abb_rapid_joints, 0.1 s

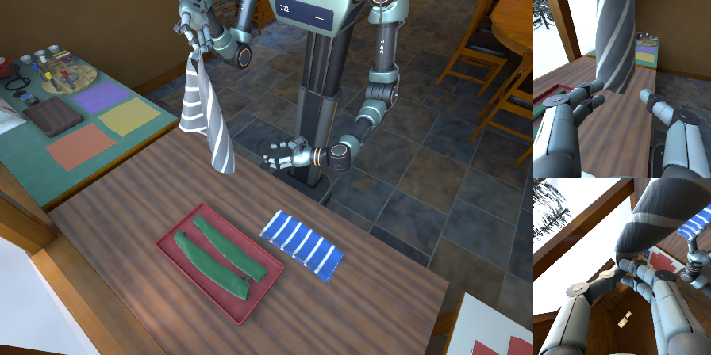R joints 24 -2 131 42 -97 -162, 532 -72 1380, 61 69 -40, -66 16 -73, 0, tips 0 -5 143, 12 4 144, -12 5 145. L joints -3 17 87 94 -72 -2, 464 128 1051, 29 -92 -25, -95 -30 0, 49, tips 0 34 146, 12 -33 147, -12 -33 147. Torso joints 931. Base. Camera 981 510 1724, -49 -38 -78, -61 79 0
T_ROB_R: MoveAbsJ [24.3,-1.8,131.2,42.4,-97.2,-162.1], vmax, fine, tool0;
T_ROB_R: g_MoveTo 0.0;
T_ROB_R: Set_thumb [0.0,-5.1,143.0];
T_ROB_R: Set_index [11.5,4.1,144.5];
T_ROB_R: Set_middle [-11.5,4.9,144.7];
T_ROB_L: MoveAbsJ [-3.3,16.9,87.0,93.8,-72.3,-2.2], vmax, fine, tool0;
T_ROB_L: g_MoveTo 49.4;
T_ROB_L: Set_thumb [0.0,33.8,145.9];
T_ROB_L: Set_index [11.5,-32.9,147.1];
T_ROB_L: Set_middle [-11.5,-32.5,147.0];
Set_torso [930.7];
Set_base [0.0,0.0,0.0];

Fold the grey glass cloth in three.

T_ROB_R: Set_thumb [0.0,9.8,134.3];
T_ROB_R: Set_index [11.5,-6.9,138.9];
T_ROB_R: Set_middle [-11.5,-7.1,138.8];
T_ROB_L: g_MoveTo 49.6;
T_ROB_L: Set_thumb [0.0,34.1,145.9];
T_ROB_L: Set_index [11.5,-33.3,147.1];
T_ROB_L: Set_middle [-11.5,-32.1,147.0];
Set_base [-0.1,0.0,0.0];
